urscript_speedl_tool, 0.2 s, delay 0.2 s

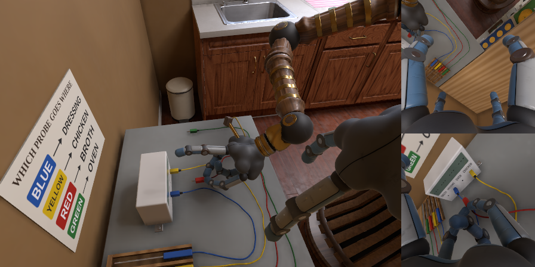R -7 574 392, -80 59 -9, 59 81 6, 96, tips 0 -142 158, 10 0 175, 0 -26 114, -9 0 174. L 192 317 144, -1 100 1, 98 1 17, 195, tips 0 110 179, 110 0 179, 0 -110 179, -110 0 179. Camera 1505, -4 70 71, 100 5 0

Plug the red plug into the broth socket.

speedl(in_tool([-0.101, -0.015, 0.085, 0.02, -0.02, -0.02]), a=5) # right
rq_move(129) # right
set_thumb([0.000, 0.000, 0.000]) # right
set_index([0.000, 0.000, 0.000]) # right
set_middle([0.000, 0.000, 0.000]) # right
set_ring([0.000, 0.000, 0.000]) # right
speedl(in_tool([-0.002, 0.000, 0.000, 0.00, 0.00, 0.00]), a=5) # left
rq_move(0) # left
set_thumb([0.000, 0.000, 0.000]) # left
set_index([0.000, 0.000, 0.000]) # left
set_middle([0.000, 0.000, 0.000]) # left
set_ring([0.000, 0.000, 0.000]) # left
